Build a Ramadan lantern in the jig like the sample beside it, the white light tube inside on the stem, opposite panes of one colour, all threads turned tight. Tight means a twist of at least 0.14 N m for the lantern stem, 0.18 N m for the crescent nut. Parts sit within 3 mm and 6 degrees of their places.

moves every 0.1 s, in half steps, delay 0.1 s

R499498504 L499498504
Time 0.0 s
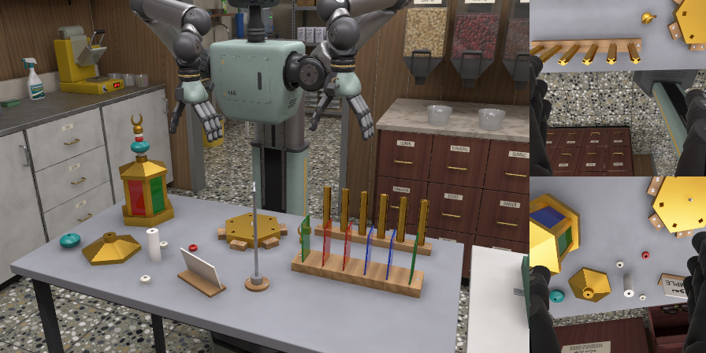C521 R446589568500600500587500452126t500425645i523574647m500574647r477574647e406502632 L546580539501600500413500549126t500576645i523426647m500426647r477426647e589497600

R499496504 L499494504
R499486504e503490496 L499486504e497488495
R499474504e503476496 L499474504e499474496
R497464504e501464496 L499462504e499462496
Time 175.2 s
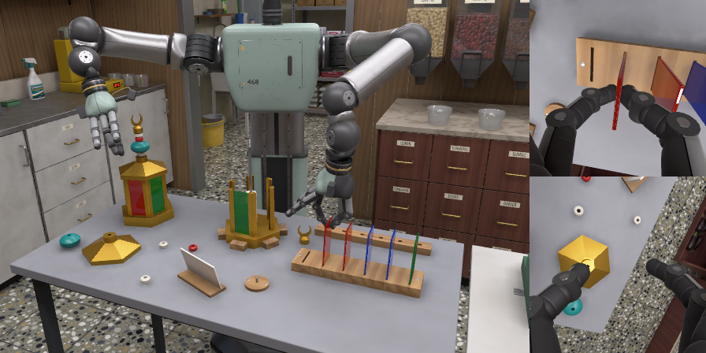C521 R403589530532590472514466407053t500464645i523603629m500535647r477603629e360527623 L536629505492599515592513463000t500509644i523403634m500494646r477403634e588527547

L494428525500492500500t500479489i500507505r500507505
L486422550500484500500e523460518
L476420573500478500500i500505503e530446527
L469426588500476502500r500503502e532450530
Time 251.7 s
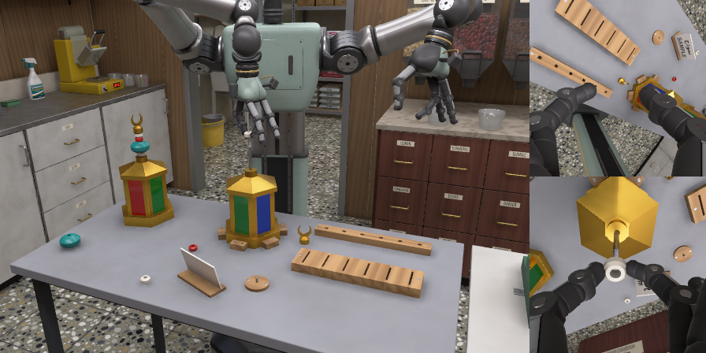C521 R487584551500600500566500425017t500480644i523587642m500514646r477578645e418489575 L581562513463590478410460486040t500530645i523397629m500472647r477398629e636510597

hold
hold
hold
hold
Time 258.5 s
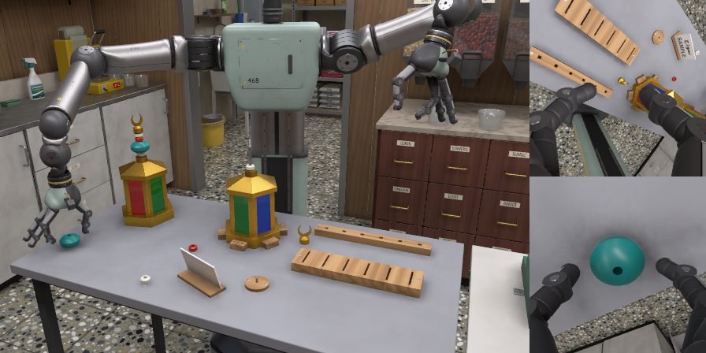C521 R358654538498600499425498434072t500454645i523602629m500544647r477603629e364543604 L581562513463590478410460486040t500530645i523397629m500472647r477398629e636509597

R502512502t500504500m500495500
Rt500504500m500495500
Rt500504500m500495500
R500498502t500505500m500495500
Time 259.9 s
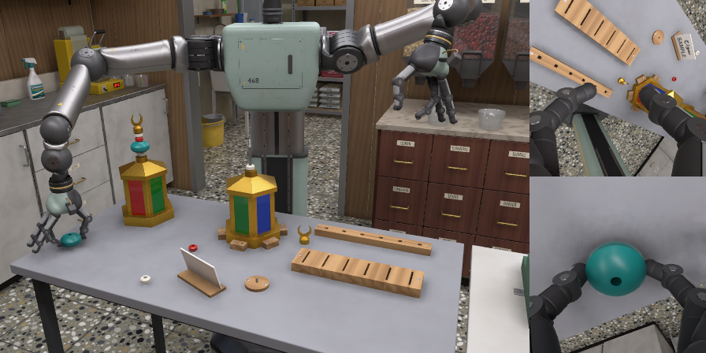C521 R358656538498600499425498434049t500464645i523596634m500531646r477596634e365545603 L581562513463590478410460486040t500530645i523397629m500472647r477398629e636509597

R536434504500488500500i500493504r500493505
R561420508500476500500i500493504
R581414511500468500500i500493504e495464515
R591412511500464500500i500493504r500498501
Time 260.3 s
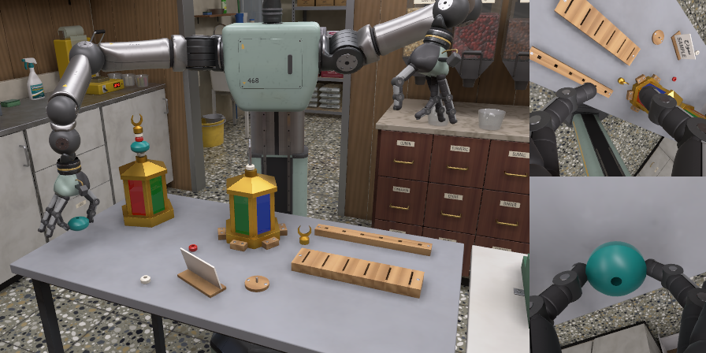C521 R367642539499600498433498426049t500464645i523588640m500531646r477589640e363540608 L581562513463590478410460486040t500530645i523397629m500472647r477398629e636509597

R595408512500462500500i500493504r500498501
R593410511502464500500i500493503r500497502
R591412511502464500500r500496502e513454482
R593412511502464500500e520436475
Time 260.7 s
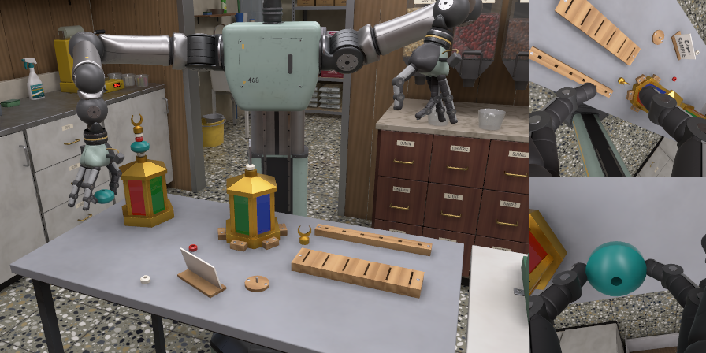C521 R388622541499600497456497410049t500464645i523579644m500531646r477587641e362533610 L581562513463590478410460486040t500530645i523397629m500472647r477398629e636509597

R595408512500464498500e526424476
R595408512500464498500r500498501e531422475
R595410512502464500500r500497501e539416472
R593412511502464500500e545418473
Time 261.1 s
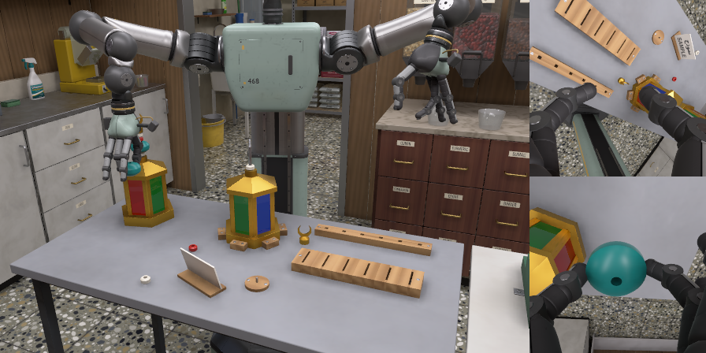C521 R408603543499600497482497402049t500464645i523577645m500531646r477583643e367518606 L581562513463590478410460486040t500530645i523397629m500472647r477398629e636510597

R593412511502464498500r500497501e550416480
R598414510500462498500r500497501e554420479
R603426513500462500500e557432473
R611440512500462498500e567432473
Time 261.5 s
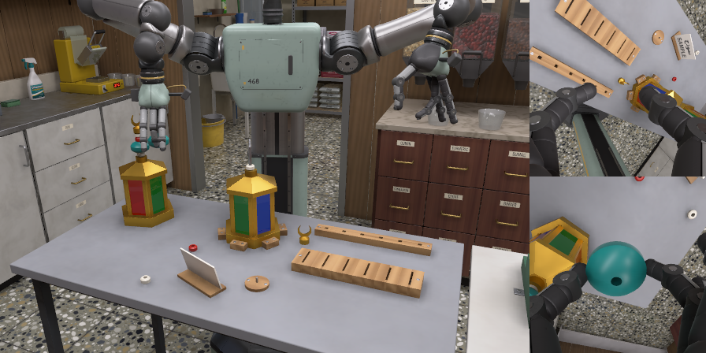C521 R429584545500600497510497401049t500464645i523577645m500531646r477579645e377500602 L581562513463590478410460486040t500530645i523397629m500472647r477398629e636510597

R617460513502462498500e575438466
R621476514500464500500e578454456
R626490513500464498500e577470450
R626496513500464498500e581484442
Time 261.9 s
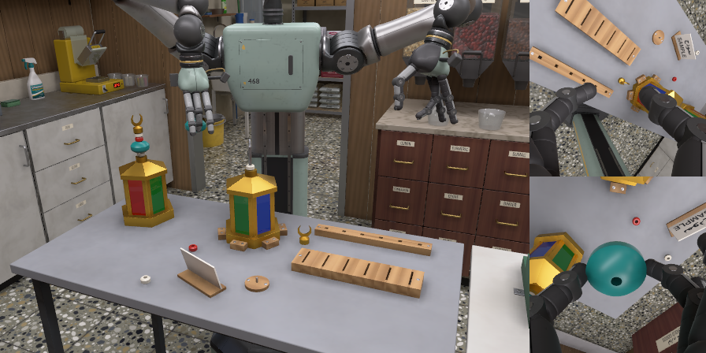C521 R455577548500600498537498407049t500464645i523577645m500531646r477578645e393487595 L581562513463590478410460486040t500530645i523397629m500472647r477398629e636510597

R620498512500466498500
R613498513500468498500
R589502513500474498500
R557510509500480498500
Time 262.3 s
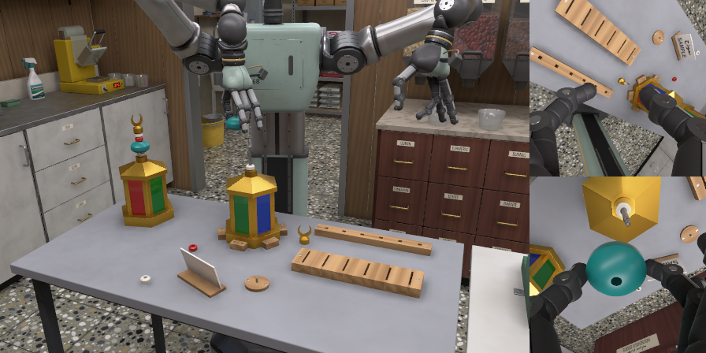C521 R483577551501600499561499420049t500464645i523577645m500531646r477578645e414484582 L582562513463590478410460486040t500530645i523397629m500472647r477398629e636510597

R526522504498488498500
R504530503498494498500
R496520501
R496506501
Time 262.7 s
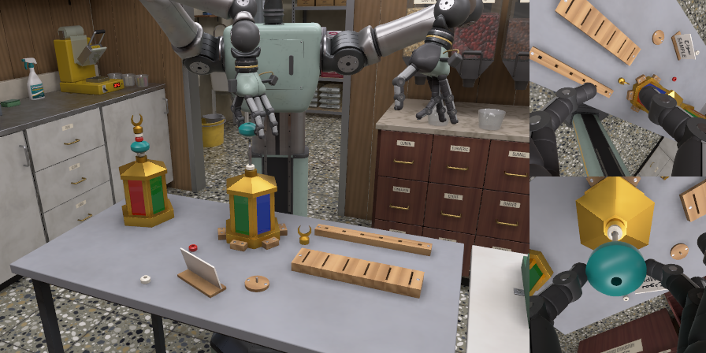C521 R487582551502600498566498425049t500464645i523577645m500531646r477578645e417485579 L581562513463590478410460486040t500530645i523397629m500472647r477398629e636510597

R497500504500500500500
R499498504
hold
hold
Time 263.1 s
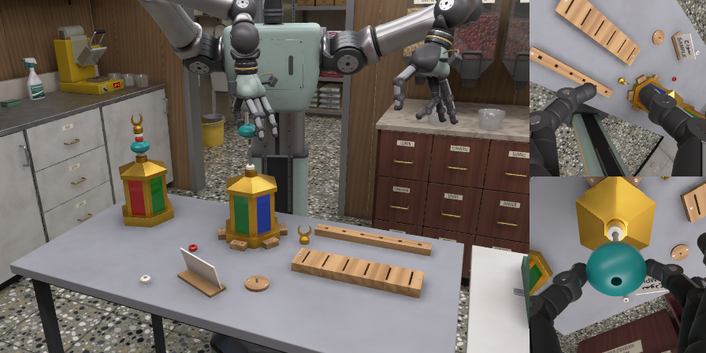C521 R487582551502600498566498425049t500464645i523577645m500531646r477578645e417486578 L582562513463590478410460486040t500530645i523397629m500472647r477398629e636510597

R497508504e505500497
R499520504502500498500e506506491
R501528504
R500532502
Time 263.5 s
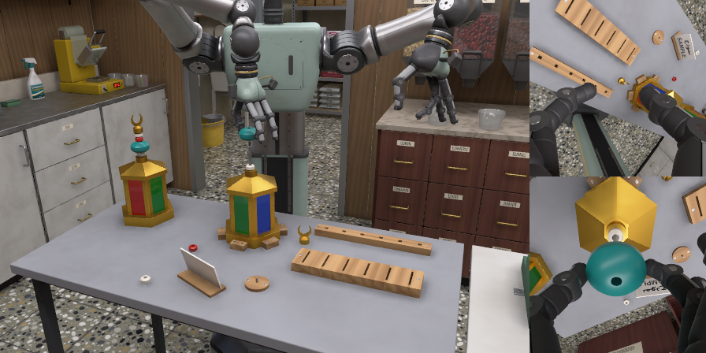C521 R487585551502600499566498425049t500464645i523577645m500531646r477578645e418486578 L581562513463590478410460486040t500530645i523397629m500472647r477398629e636510597

R498538502
R498544502
R497550504
R497552504
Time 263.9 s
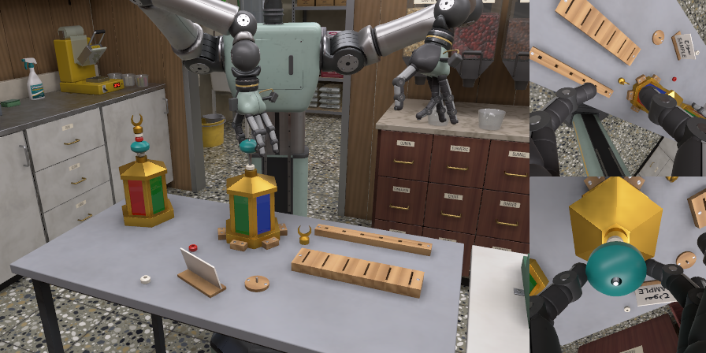C521 R487595551502600500566498425049t500464645i523577645m500531646r477578645e418491573 L582562513463590478410460486040t500530645i523397629m500472647r477398629e636510597

R497540504e509520483
R500524502e508510491
hold
hold
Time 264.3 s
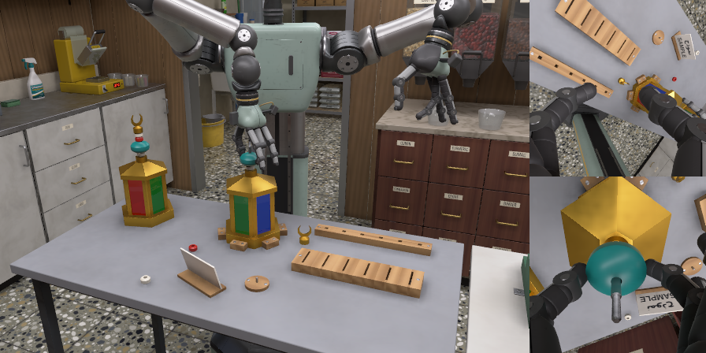C521 R487603551502600500566498425049t500464645i523577645m500531646r477578645e420495570 L582562513463590478410460486040t500530645i523397629m500472647r477398629e636510597

R497498504
hold
Rt500514497m500480495
Rt500505499m500493499
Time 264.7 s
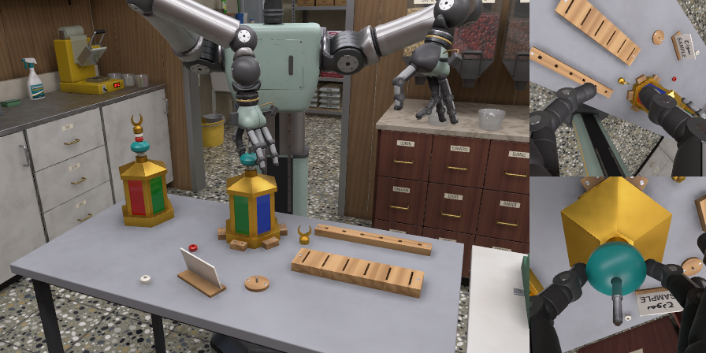C521 R487603551502600499566498425049t500464645i523577645m500531646r477578645e420496570 L581562513463590478410460486040t500530645i523397629m500472647r477398629e636510597

R498498502t500499500m500500501
Rm500501500
Rt500499500
Rt500499500m500500499
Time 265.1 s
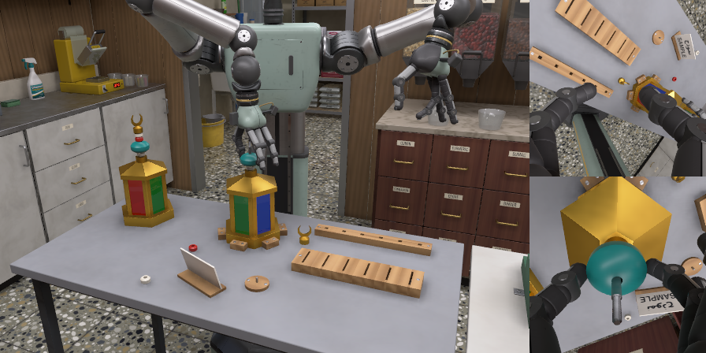C521 R487602551502600499566498425053t500463645i523577645m500533647r477578645e420495570 L582562513463590478410460486040t500530645i523397629m500472647r477398629e636510597

R498496502t500497500i500502499m500502499r500502499
R500478502t500493500i500509495m500508500r500509495
R499456504i500514493m500508500r500516491
R497434504t500496500i500518490m500505500r500516490
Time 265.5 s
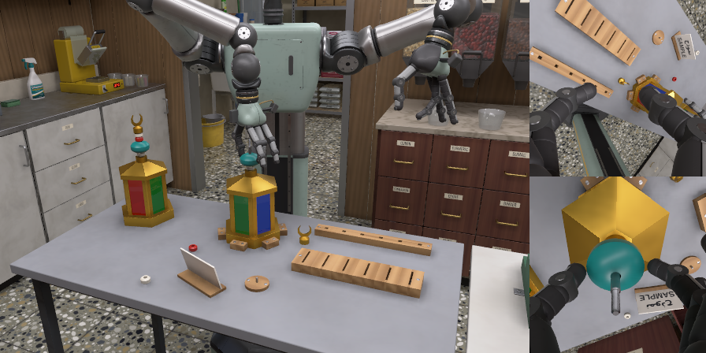C521 R487599551502600499566498425061t500459645i523582642m500538647r477583642e419495570 L581562513463590478410460486040t500530645i523397629m500472647r477398629e636510597

R495422503t500499500i500512492r500511493e492460533
R494434499500496500500i500510492r500508494
R487456490500488500500r500506495
R470490471500470500500i500505496r500506496
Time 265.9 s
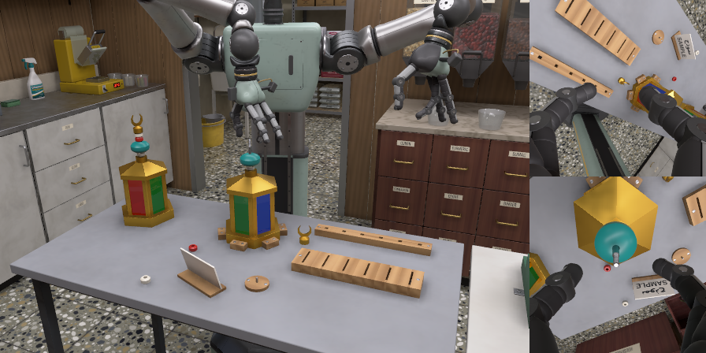C521 R486585551502600499567498426066t500457645i523599632m500541647r477598633e417487577 L581562513463590478410460486040t500530645i523397629m500472647r477398629e636510597

R454516450500452500500i500503498
R436532431500436502500e491512494
R426538421500426502500e495512493
R422540418500418500500e498514488
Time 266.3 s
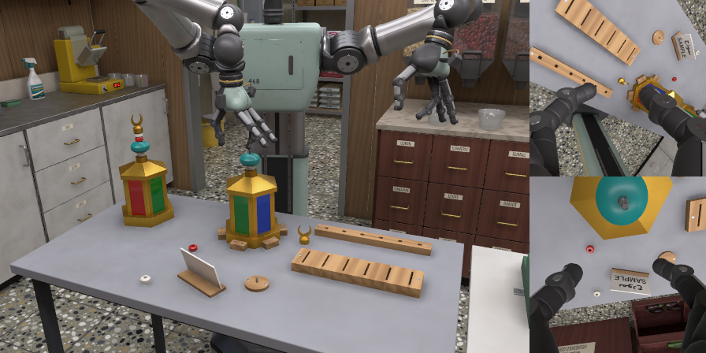C521 R474590536502600501593499464066t500457645i523603629m500541647r477603629e414489577 L581562513463590478410460486040t500530645i523397629m500472647r477398629e636510597

R420544418498414500500e493528479
R419554428498412502500e479554470
R418570444498410502500e463578466
R420584467498412502500e450590471
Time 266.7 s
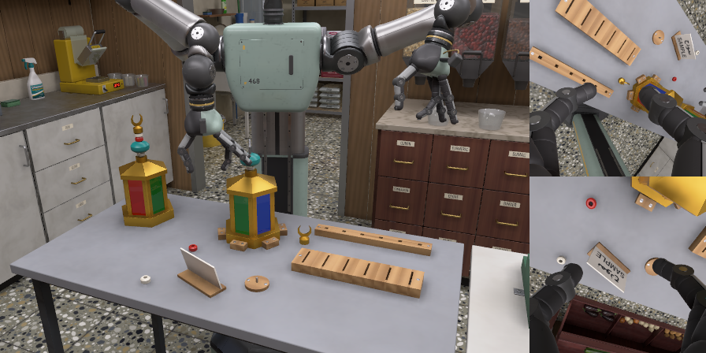C521 R459600521501600502598499520066t500457645i523603629m500541647r477603629e411495574 L582562513463590478410460486040t500530645i523397629m500472647r477398629e636510597

R425594488496412501500e448588481
R440606508496410499500e455584489
R458612521498410500500e463586490
R484614536498412502500
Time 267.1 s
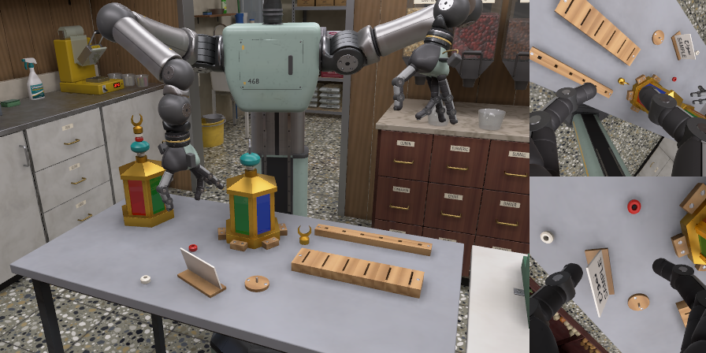C521 R444622519501600501565499576066t500457645i523603629m500541647r477602629e400513569 L581562513463590478410460486040t500530645i523397629m500472647r477398629e636510597

R503610543498414502500e492566487
R513598543498424500500e500562486
R514584537498438500500e495562491
R508560524498462500500e495554495
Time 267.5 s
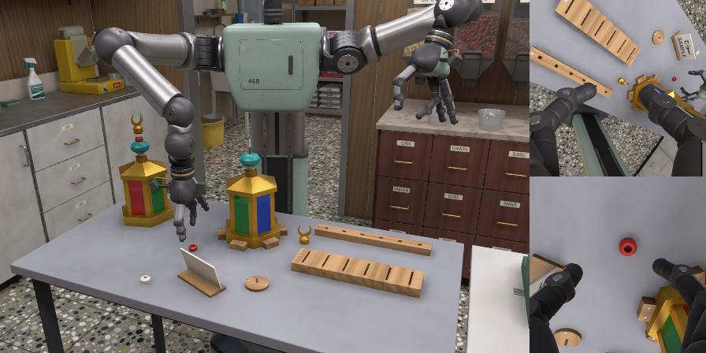C521 R445646527500600501510499599066t500457645i523603629m500541647r477602629e398528567 L582562513463590478410460486040t500530645i523397629m500472647r477398629e636510597

R502542512498484500500
R499522506
R500506502
hold
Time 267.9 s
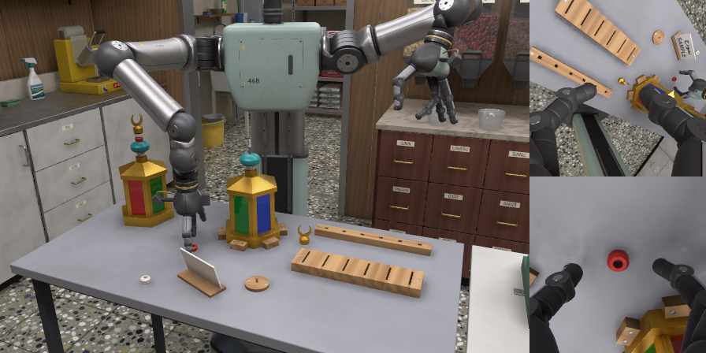C521 R446654529500600500498500600066t500457645i523603629m500541647r477602629e397537566 L581562513463590478410460486040t500530645i523397629m500472647r477398629e636510597

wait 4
R500498502
hold
hold
hold
R499512504t500503500m500496500
R501522504t500505500m500495500
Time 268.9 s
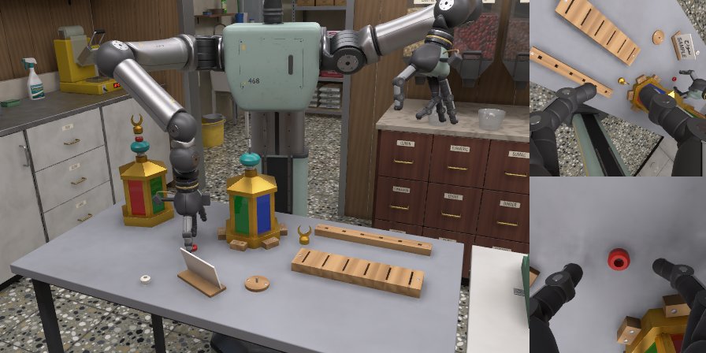C521 R446653529500600500498500600066t500457645i523603629m500541647r477602629e397537566 L582562513463590478410460486040t500530645i523397629m500472647r477398629e636510597

R499524504m500495500
R500516502t500505500m500495500e500522498
R500508502t500505500m500495500
Rt500505500m500495500
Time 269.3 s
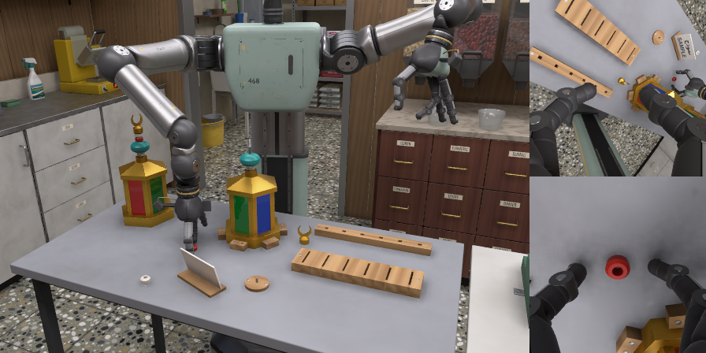C521 R446658530500600500498500600057t500461645i523603629m500536647r477602629e398540565 L582562513463590478410460486040t500530645i523397629m500472647r477398629e636510597

Rt500505500m500495500
Rt500505500m500495500
Rt500505500m500495500
R498500502t500505500m500495500
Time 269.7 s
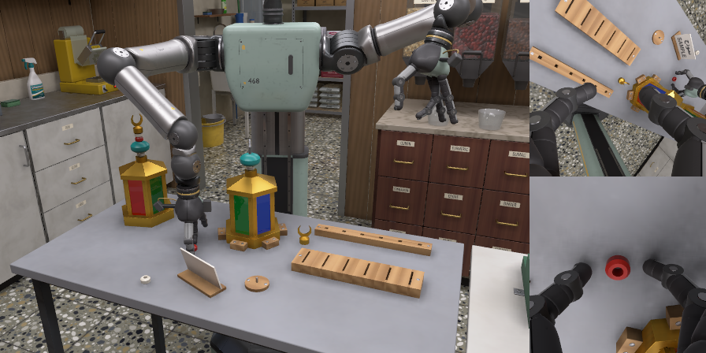C521 R446658530500600500498500600047t500466645i523603629m500531647r477602629e398541565 L581562513463590478410460486040t500530645i523397629m500472647r477398629e636510597

Rt500505500m500495500
Rt500505500m500495500
Rt500505500m500495500
Rt500505500m500495500
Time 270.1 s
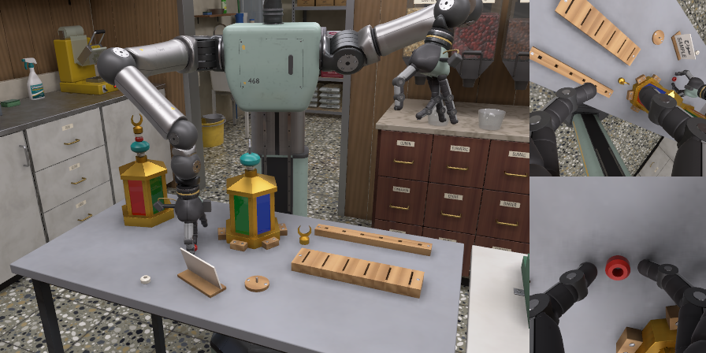C521 R446658529500600500498500600037t500472645i523603629m500526647r477602629e398541565 L582562513463590478410460486040t500530645i523397629m500472647r477398629e636510597

Rt500505500m500495500
Rt500505500m500495500
Rt500505500m500495500
Rt500505500m500495500
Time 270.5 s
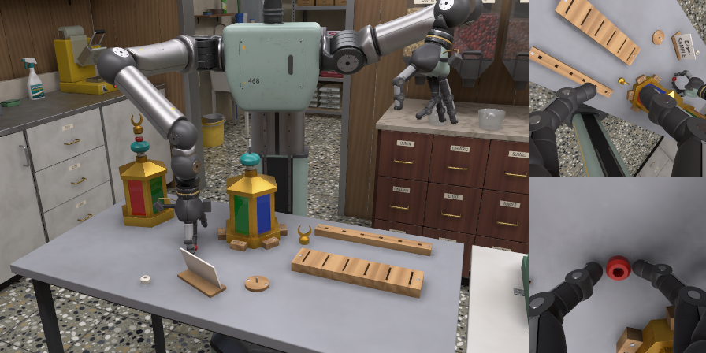C521 R446658529500600500498500600026t500477645i523603629m500521647r477602629e398541566 L582562513463590478410460486040t500530645i523397629m500472647r477398629e636510597

Rt500505500m500495500
Rt500501500m500499500
Rt500505498i500499501m500492497r500498501
Rt500509496i500496503m500485494r500494505
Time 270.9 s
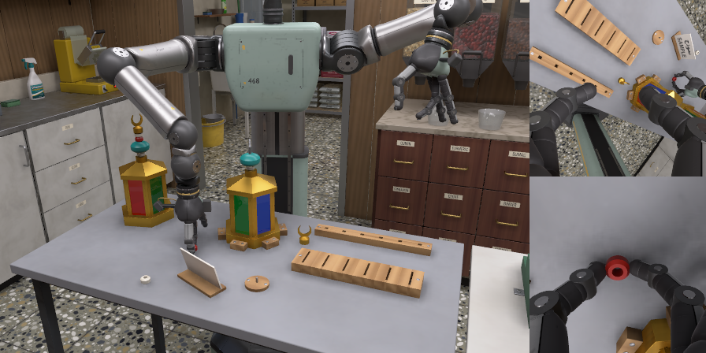C521 R446658529500600500498500600020t500480645i523603629m500518647r477602629e398541566 L582562513463590478410460486040t500530645i523397629m500472647r477398629e636510597

Rt500513495i500493506m500480492r500494505
Ri500494505r500494505
R499498504i500494505r500494505
R499488504i500494505r500493505
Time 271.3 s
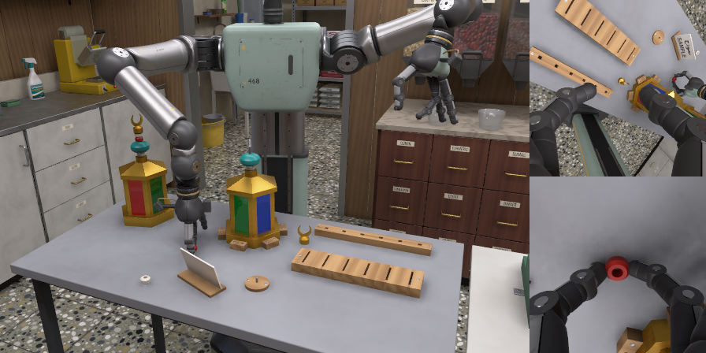C521 R446658529500600500498500600017t500481645i523596635m500516646r477596635e398541566 L581562513463590478410460486040t500530645i523397629m500472647r477398629e636510597

R500472502500498500500i500494504r500493504
R507444505500494500500r500493504
R516418511500488500500i500496502r500493504
R528396517500482500500i500495503r500493504
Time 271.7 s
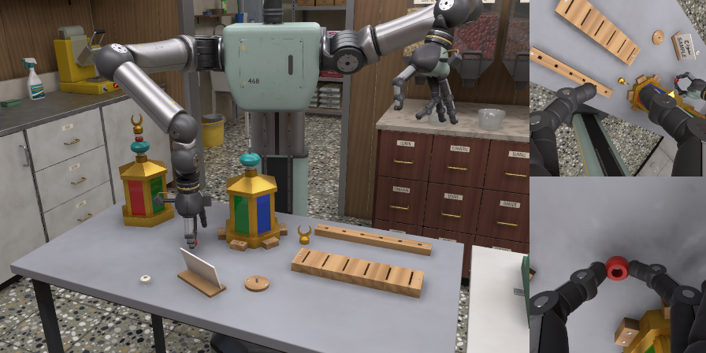C521 R448650530500600500495500600017t500481645i523589639m500516646r477587640e396535567 L581562513463590478410460486040t500530645i523397629m500472647r477398629e636510597

R535382522500476500500i500494503r500493504
R538378525500474500500i500494503e511424510
R538380525502474500500e514426511
R539380523502474500500i500495502r500498501e516428513
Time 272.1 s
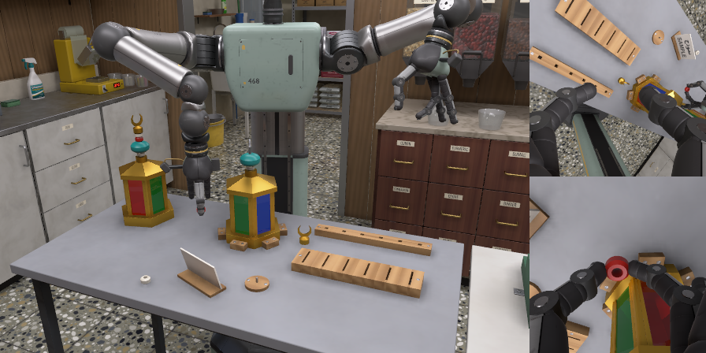C521 R454628534500600499480501598017t500481645i523583643m500516646r477580644e396523569 L581562513463590478410460486040t500530645i523397629m500472647r477398629e636510597

R539378523502474500500e525414518
R538380525500474500500e530406525
R540380525500474500500e532412530
R544384526502474500500e539412535
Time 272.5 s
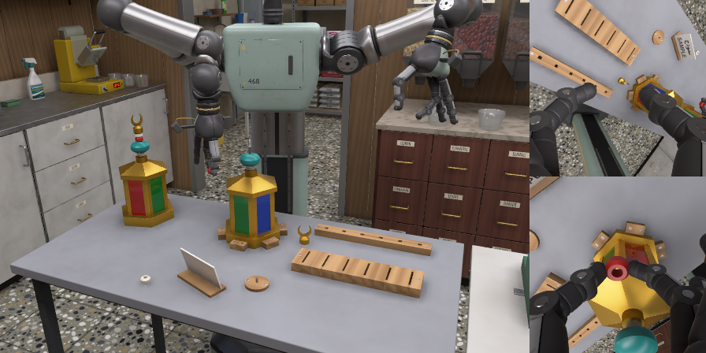C521 R463602538500600499461500592017t500481645i523579644m500516646r477579645e401504573 L581562513463590478410460486040t500530645i523397629m500472647r477398629e636510597

R550396529502474500500e543422534
R567426537500474500500e548446516
R580460546500476500500e554470495
R570490540502482500500e549488484
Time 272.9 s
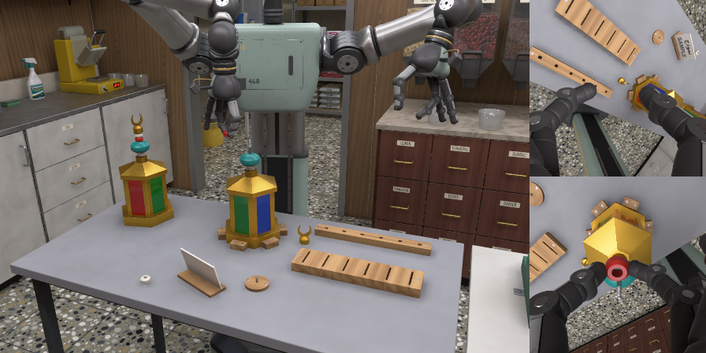C521 R475580545500600499444500583017t500481645i523579644m500516646r477579645e410488580 L582562513463590478410460486040t500530645i523397629m500472647r477398629e636510597

R552506529502486498500e537498484
R524522516500490498500
R503530507
R495522503
